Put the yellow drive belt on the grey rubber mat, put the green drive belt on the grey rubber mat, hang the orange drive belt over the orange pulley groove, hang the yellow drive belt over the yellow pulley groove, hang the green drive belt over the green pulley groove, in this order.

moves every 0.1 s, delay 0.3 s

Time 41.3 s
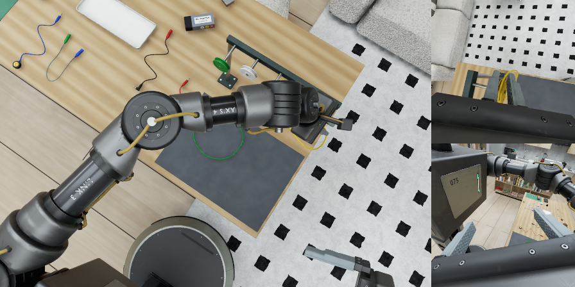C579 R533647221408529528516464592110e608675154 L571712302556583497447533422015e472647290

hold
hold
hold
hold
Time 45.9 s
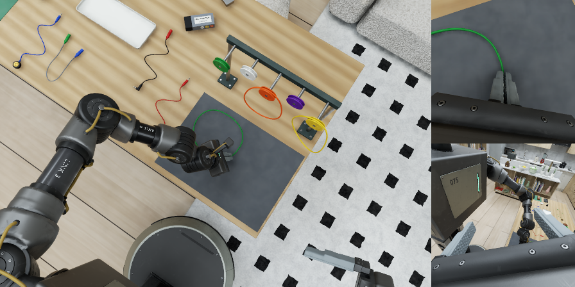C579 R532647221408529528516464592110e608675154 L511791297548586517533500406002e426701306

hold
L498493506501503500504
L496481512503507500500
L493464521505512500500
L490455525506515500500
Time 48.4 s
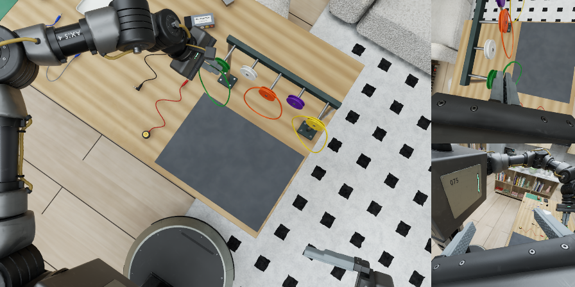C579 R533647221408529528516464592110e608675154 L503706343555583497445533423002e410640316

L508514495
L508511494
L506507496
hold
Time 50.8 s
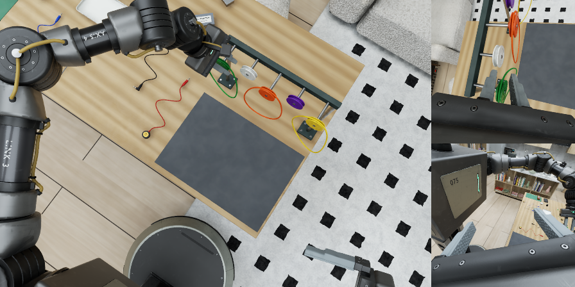C579 R533647221408529528516464592110e608675154 L509707343555583497445534423038e414640316

L471478458500500500529e462478492
L474481462500500500524e468482492
L480486470
L487491480
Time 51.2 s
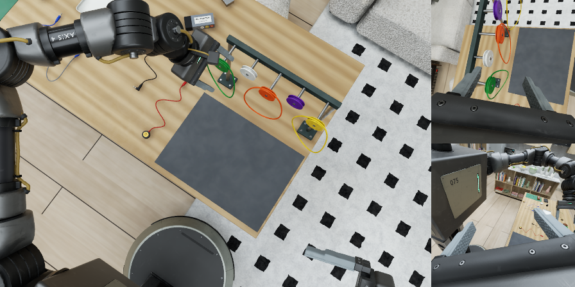C579 R533647221408529528516464592110e608675154 L500696330555583498446534423093e400633314

L494496490
L498499496
hold
hold
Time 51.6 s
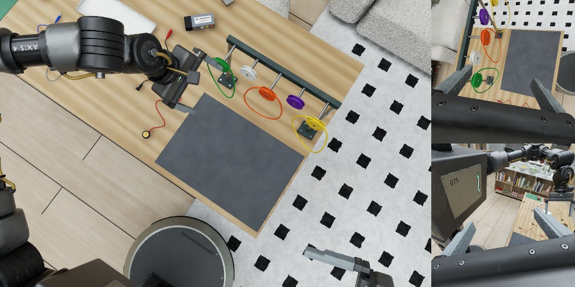C579 R532647221408529528516464592110e608675154 L493691320556583499446535423109e392630313

hold
hold
hold
hold
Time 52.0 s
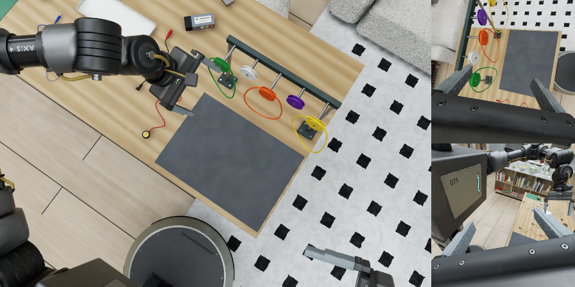C579 R533647221408529528516464592110e608675154 L493690320555583498446534423109e392630313

hold
hold
hold
hold
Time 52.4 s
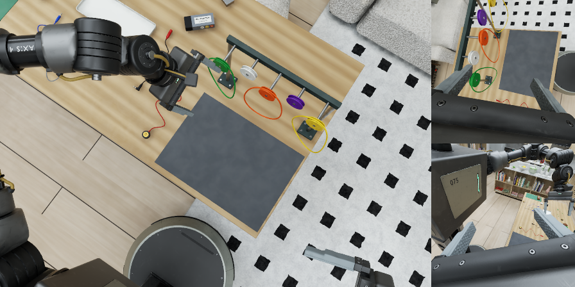C579 R533647221408529528516464592110e608675154 L493690320555583498446534423109e392630313

hold
hold
hold
hold
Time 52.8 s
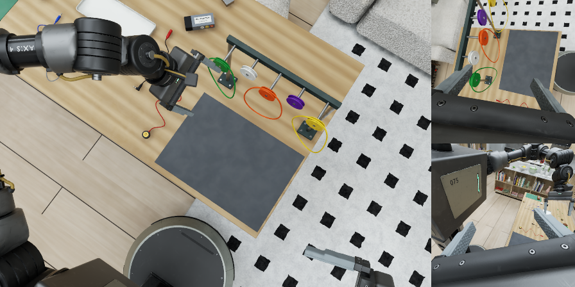C579 R533647221408529528516464592110e608675154 L493690320555583498446534423109e392630313

done
